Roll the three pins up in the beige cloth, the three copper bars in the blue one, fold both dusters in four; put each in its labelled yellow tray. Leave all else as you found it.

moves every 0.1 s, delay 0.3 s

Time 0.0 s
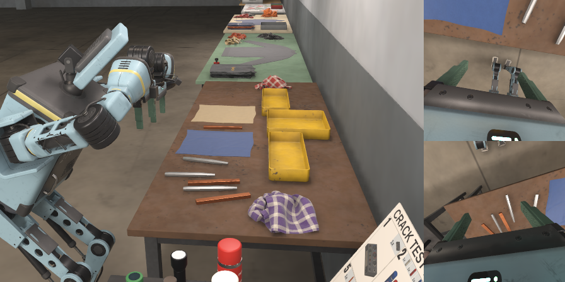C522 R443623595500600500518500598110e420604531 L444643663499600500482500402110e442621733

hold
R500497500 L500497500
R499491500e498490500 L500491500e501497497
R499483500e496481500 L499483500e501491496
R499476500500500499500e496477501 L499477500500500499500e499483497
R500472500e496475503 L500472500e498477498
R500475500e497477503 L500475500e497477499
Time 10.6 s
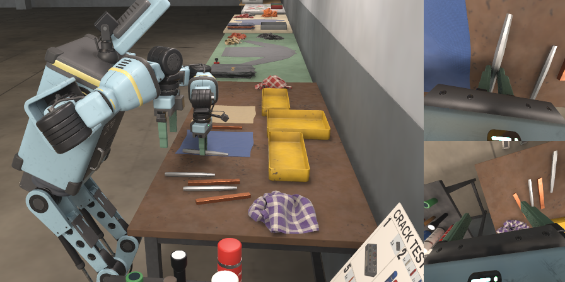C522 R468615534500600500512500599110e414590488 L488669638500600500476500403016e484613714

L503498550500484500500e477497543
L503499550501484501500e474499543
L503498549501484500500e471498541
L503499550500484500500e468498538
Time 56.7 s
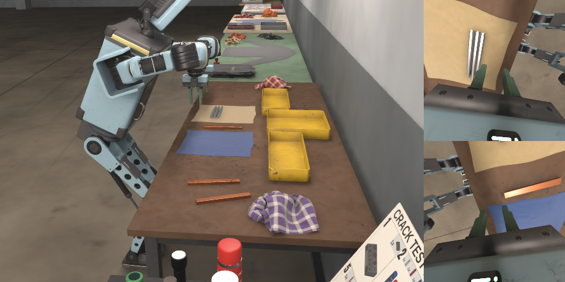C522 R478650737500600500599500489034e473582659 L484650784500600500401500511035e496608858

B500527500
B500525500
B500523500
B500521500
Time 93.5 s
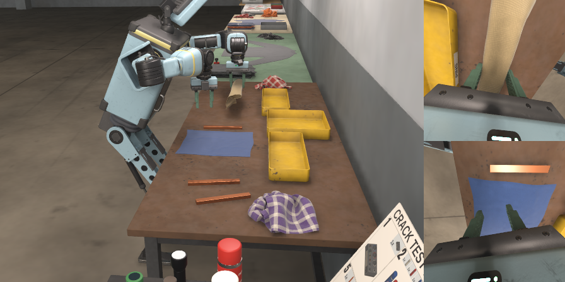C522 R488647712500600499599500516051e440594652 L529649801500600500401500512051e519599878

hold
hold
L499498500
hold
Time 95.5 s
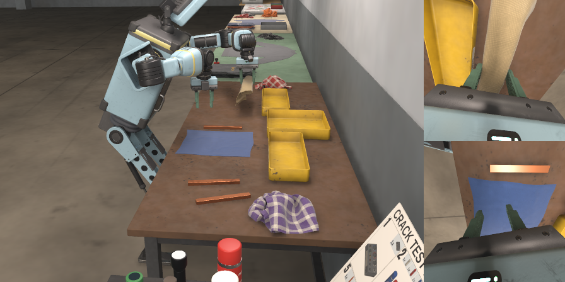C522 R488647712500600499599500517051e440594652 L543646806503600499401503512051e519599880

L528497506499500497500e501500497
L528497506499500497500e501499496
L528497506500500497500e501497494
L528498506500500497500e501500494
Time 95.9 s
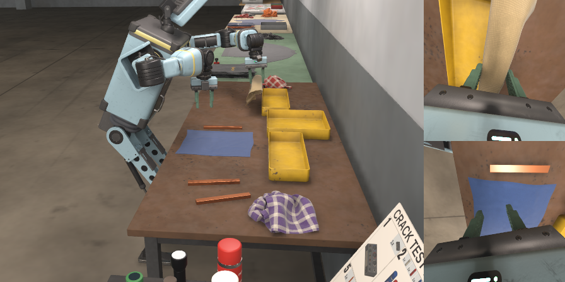C522 R488647712501600499599500517051e440595652 L556646809507600499401507511051e519599879

L528500505500500497500e501500493
L528501504499500496500e502501492
L528502503499500496500e503501489
L527504502499500496500e503503488
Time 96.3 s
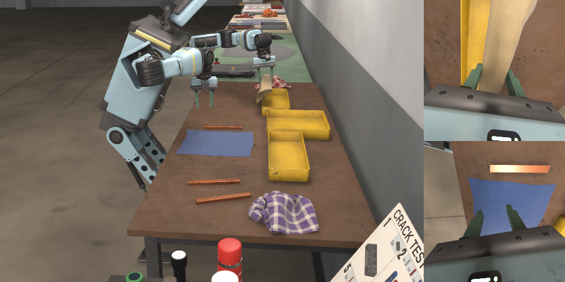C522 R488647712500600499599500516051e440595652 L568646811511599499401511511051e519599877

L527507501500500495500e503504487
L527508500500500495500e502505486
L527510499499499495500e503505484
L525509498499499495500
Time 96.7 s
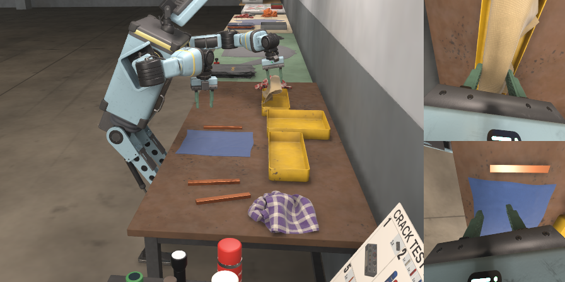C522 R488647712501600499599500516051e440595652 L580649813516599498402516511051e520600873

L520515500500500495500
L515517500
L502520501
L490519501
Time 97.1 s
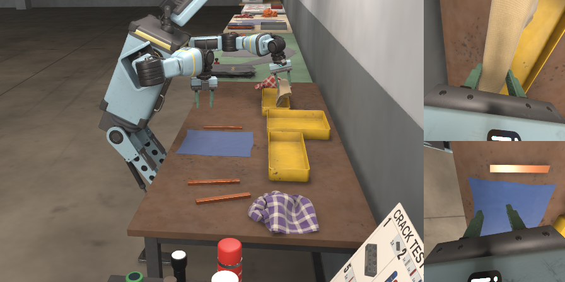C522 R488647712500600499599500517051e440595652 L592654813523597497403523510051e521603866

L480516503
L476511503500500502500
L479507502
L485504501e499500510
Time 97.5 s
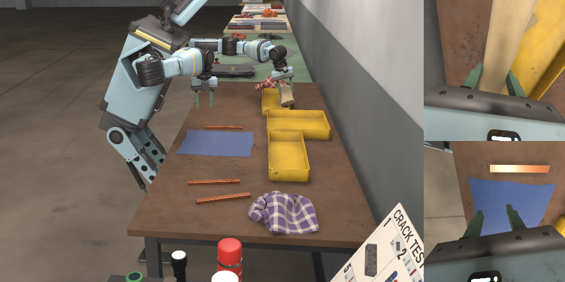C522 R488647712500600499599500517051e440595652 L594663813525597497404526511051e521608866

L491502501500500501500e499498507
Le500498502
hold
hold
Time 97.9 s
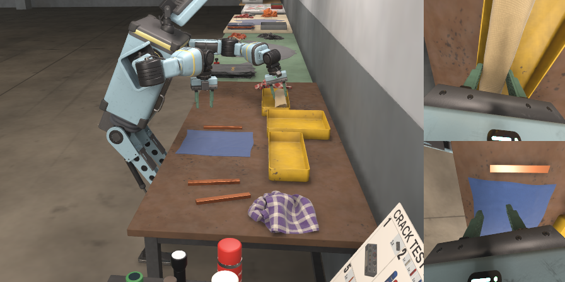C522 R488647712500600499599500517051e440595652 L585668814524597498403524511051e520610873

hold
hold
L497499500500500501500
L495501500500500503500
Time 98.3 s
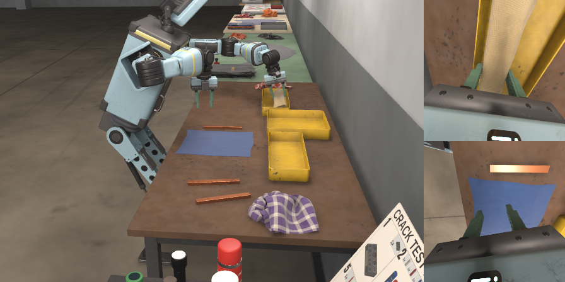C522 R488647712500600499599500516051e440595652 L585668814523597497403523511051e520609874

L493503500500500504500
L491505500500500505500
L490506501501500506500
L490505501501500506500
L491505501501500506500
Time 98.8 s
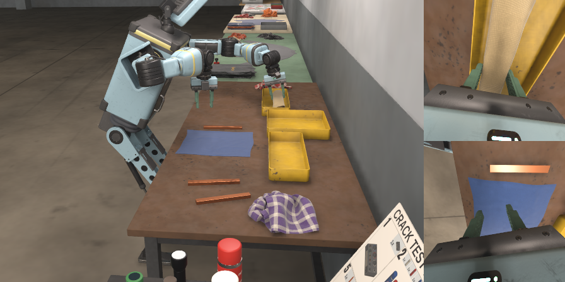C522 R488647712500600499599500516051e440595652 L583670814519598497402519511051e520610873

L491505500500500506500
L492505501501500506500
L493504501501500505500
L495503500501500504500
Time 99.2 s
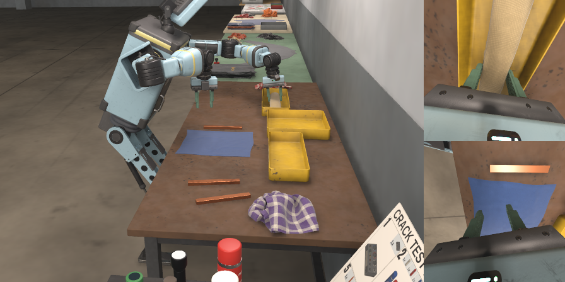C522 R488647712500600499599500517051e440595652 L579673814510600499401510511051e520612872

L496501500500500503500
L497500500500500502500
hold
L500497500
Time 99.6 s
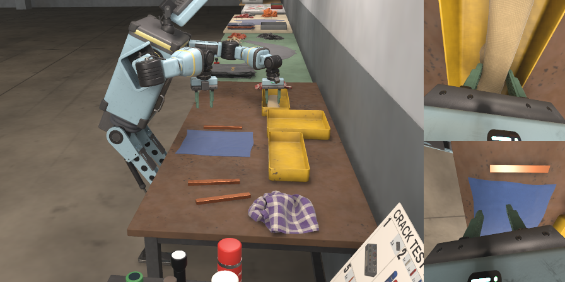C522 R488647712500600499599500517051e440595652 L576676815502600500401502511051e521614870

hold
hold
hold
hold
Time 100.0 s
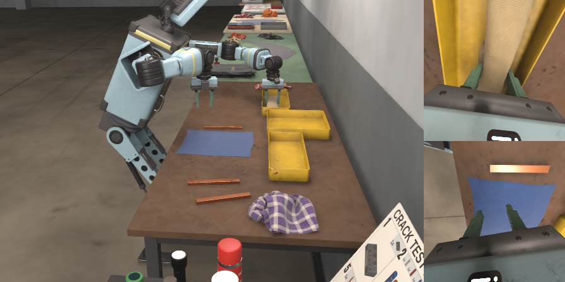C522 R488647712500600499599500517051e440595652 L576677815500600500401500511051e521614870

L500498500
L500499500
L500500500
L499500500
L499500500
L500501500
L500501500
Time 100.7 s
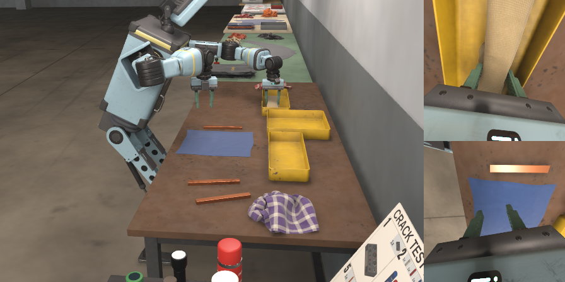C522 R488647712500600499599500517051e440595652 L576677815500600500401500511051e521614869

L499502500
L500498500
hold
L500498500
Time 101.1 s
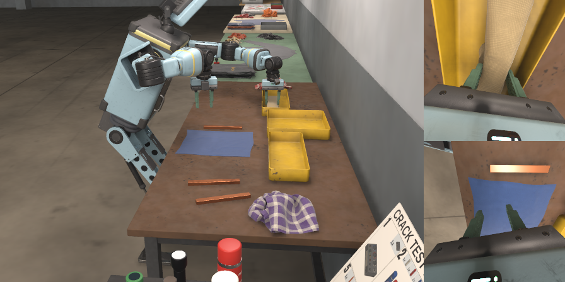C522 R488647712501600499599500517051e440595652 L576678815501600500401501511051e521615869

hold
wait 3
L500501500500500500514
L500501500500500500509
hold
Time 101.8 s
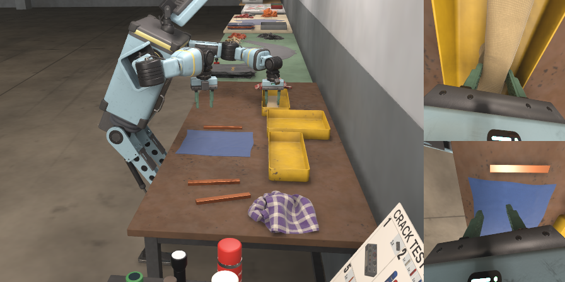C522 R488647712500600499599500517051e440595652 L576677815500600500401500511051e521615869

hold
hold
hold
hold
R502501502500496500500 L500496500
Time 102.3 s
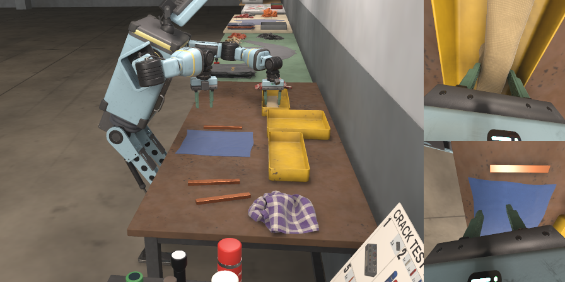C522 R488647712500600499599500517051e440595652 L576678815500600500401500511060e521615869

R504502504500492500500 L500492500
R506503507500487500500 L501486500
R507504508500483500497 L500483500
R508504509500482500500 L500481500
R508505509501482500500 L500481500
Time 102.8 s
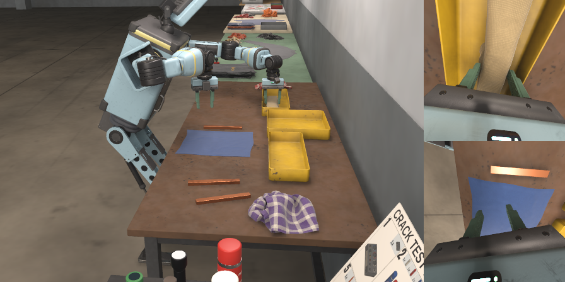C522 R489648713500600499598500522051e442594652 L576676815500600500401500511060e521614870

R508505509501482500500 L500481500
R508505509500481500500 L499481500
R508505509500481500500e515494507 L498482501
R509506509500482500497 L498482501
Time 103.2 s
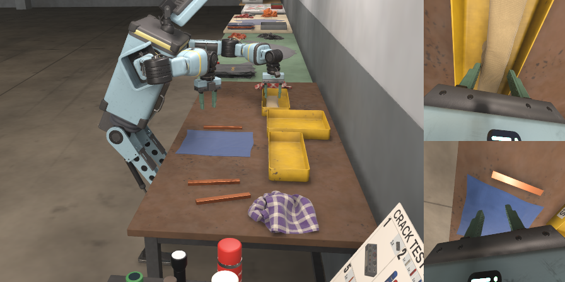C522 R493650717500600500587500550048e448593654 L576667815500600500401500511060e521611870

R509506509500482500500 L497481502501500501500e499487502
R509506509501482500500 L497480503
R509507508501482500500 L495480504
R509508508500482500500 L493480504
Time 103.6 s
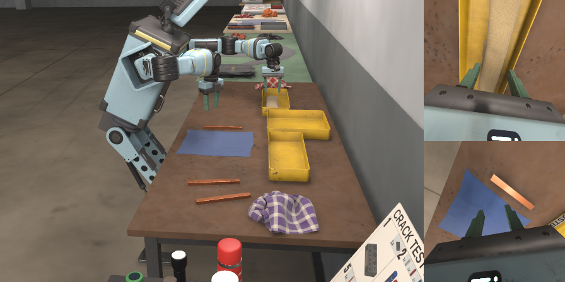C522 R496652721500600500569500572045e454592656 L575659815500600500401500511060e521607871

R510508508500482500500 L493478505
R510508508500482500500 L491479506
R510509508500482500500 L491479506
R510509508500482500500 L491479506
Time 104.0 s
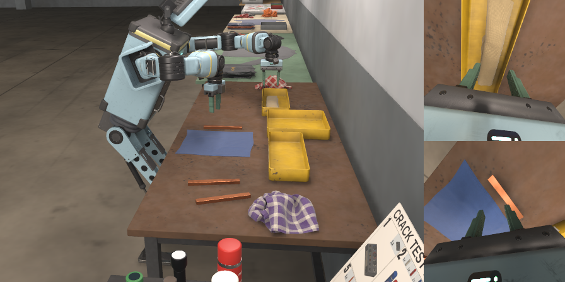C522 R500655724500600500547500588045e460592659 L573650817500600500401500511060e520602873

R511509508500482499500 L491480506
R511509508500482499500 L491480506
R508507506500485500500e509499505 L492483504
R505505504500490500500 L494488503
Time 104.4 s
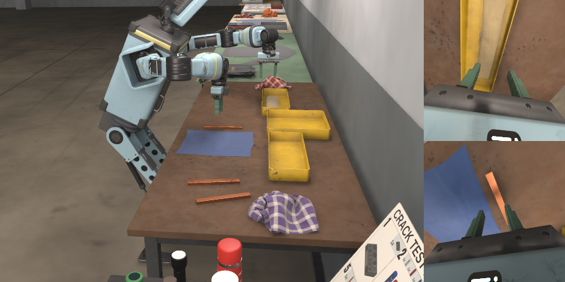C522 R505659728499600500521500598045e466593662 L569641819500600501401500511060e519598877

R503502502500495500500
R501501501
L500500500
hold
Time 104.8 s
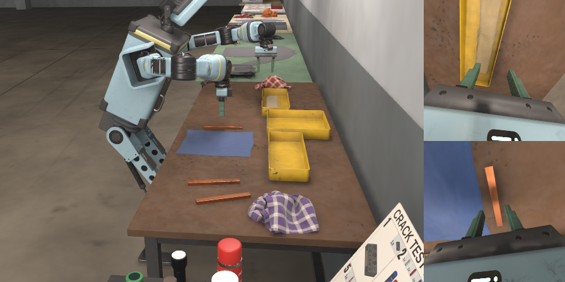C522 R508662730500600500502500600045e470593665 L566635821500600500401500511060e518595880

R500502500
R500508500
R500516500500502500496
R500526500501503500500
R501532500501504499500
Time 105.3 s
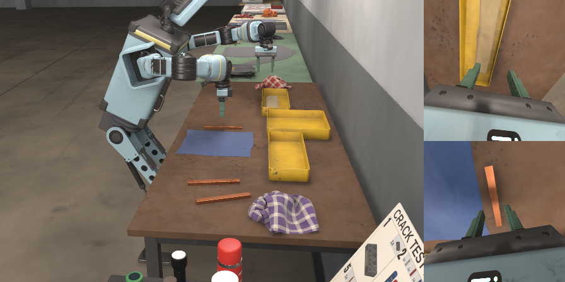C522 R508662731500600500502500600045e471594665 L566635821499600500401499511060e518595880

R501529500500504499500
R500521500
R500510500500501500500
R500503500500501500497
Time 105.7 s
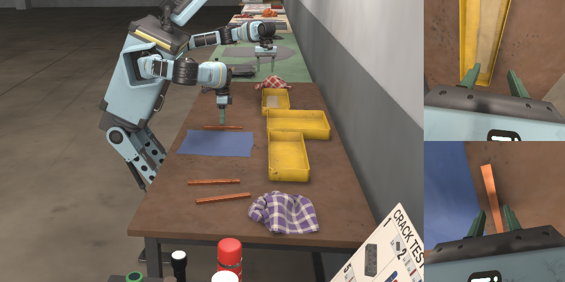C522 R508672731500600500505500600041e472599665 L566635821499600501401499511060e518595880

hold
hold
hold
hold
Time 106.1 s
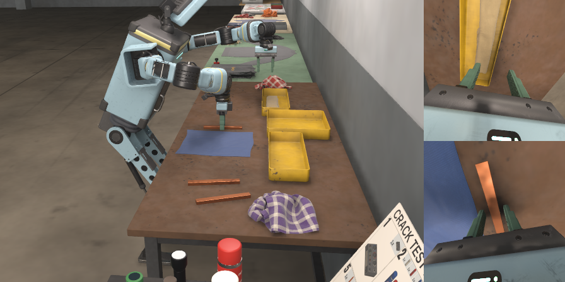C522 R509678730500600500508500600038e473602666 L566635821499600501401499511060e518595880

R500500500500500500463
hold
hold
hold
hold
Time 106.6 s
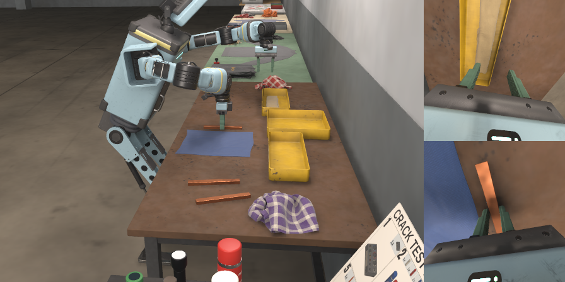C522 R509678731500600500508500600020e473602666 L566635821499600500401499511060e518595880

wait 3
R500490501e499492499 L493500503499500499497
R500479503500502500500e500487501 L486500507e495498517
R502468509500504500500e503483504 L476500513500500500493
R502464514500506500500 L470501516500500500491
R503473516500511500500 L474502515
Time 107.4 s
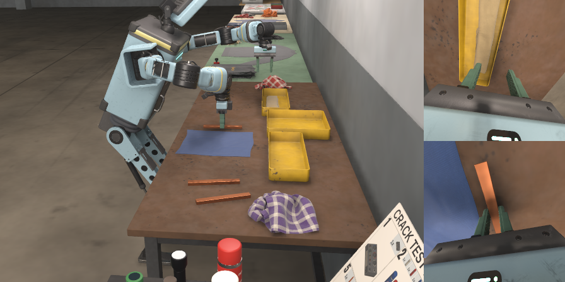C522 R509676731500600500509500600020e473601665 L564635822500600500401500511057e518595882

R502487515500516500500 L481503512
R503494515500518500500 L484503510
R502496517500517500500 L483503511500500501496
R502496520500517500500 L482503512
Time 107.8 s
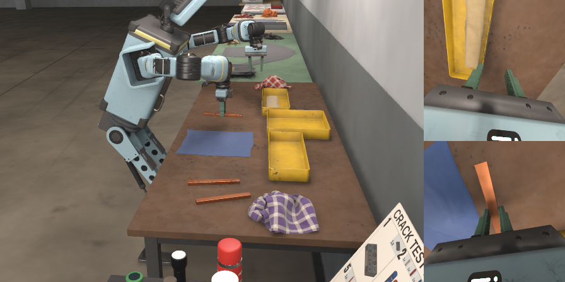C522 R509664736500600500522500598020e475594668 L553635828501600500401501511048e514595893

R502497520500517500500e515493516 L483503513
R503498520500518500500 L482503513500500500500
R503497520500518500500 L482503512500500500496
R503497521500517500500 L482503512
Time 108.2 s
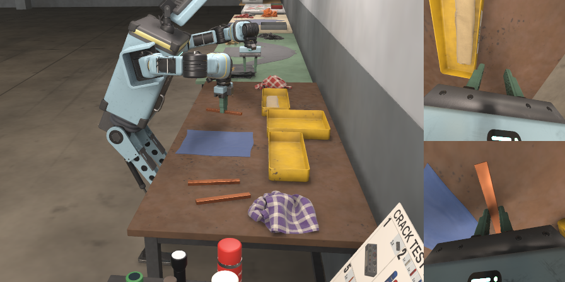C522 R510662744500600500547500588020e481593673 L546636833500600500401500511044e510596899

R502498521500517500500 L482503512
R502498521500517500500 L482503512
R503497520500517500500 L483503512500500500496
R503497520500518500500 L483503512e488498514
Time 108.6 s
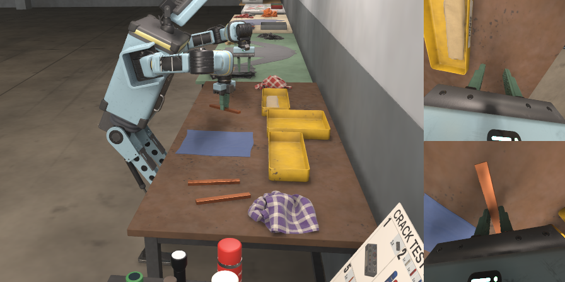C522 R511662753500600500569500573020e487591680 L538638838501600500401501511040e506598907

R503497520500518500500 L482503512
R502497520500517500500 L482503513
R502497521500517499500e510494519 L482503513500500501495
R503498521500517499500e509494518 L482503512
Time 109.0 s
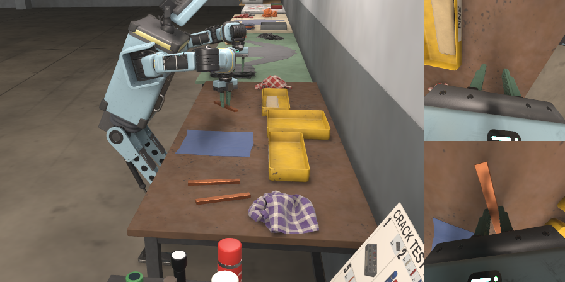C522 R512661762500600500586500552020e493591688 L530639843501600500401501511036e501598913

R503498520500518500500e509497519 L482503512
R503497520500518500500e508496518 L482503512
R502498520500517500500 L482504513500500500496
R503496521500517500500 L483502513
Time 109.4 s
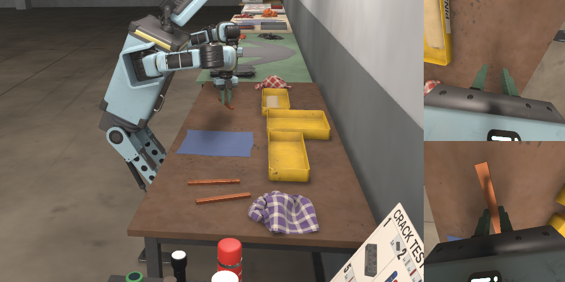C522 R514660771500600500596500528020e497589696 L523640848500600499401500511031e495599919

R503497520500517500500 L483503512
R502498516500514500500 L486502509
R501498511501510500500 L490502507
R501498506 L494501503
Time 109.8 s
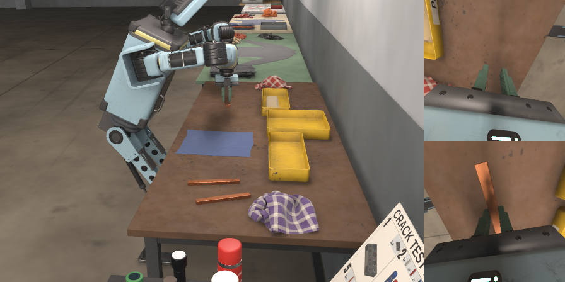C522 R515660780500600500600500501020e501588705 L515641854501600499401501511027e488600925

hold
R500499500500500500500
hold
hold
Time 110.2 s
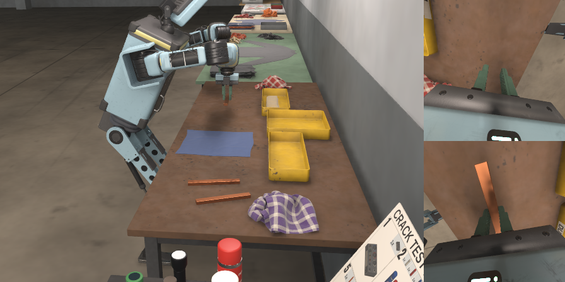C522 R515659784500600501599500489020e502588709 L511642856500600499401500511027e484601928

B500498500
B499495500
B498492500
R499499499 B498488500
B498485500
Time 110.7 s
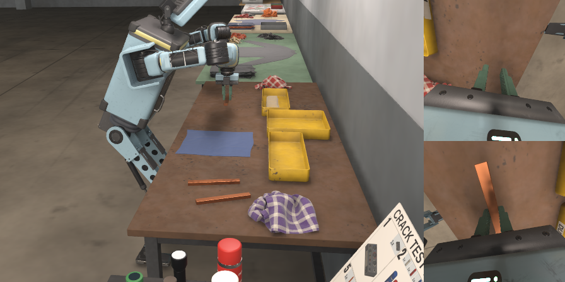C522 R515660783500600500599500489020e502588709 L511642856500600499401500511027e484601928

B497482500
B496479500
B496476500
B496473500
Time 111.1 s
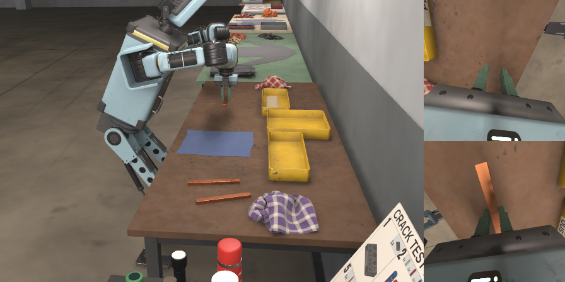C522 R514660778500600500599500489020e501588705 L510642851500600499401500511027e482601923

B495471500
B495469499
B495467499
B494465500
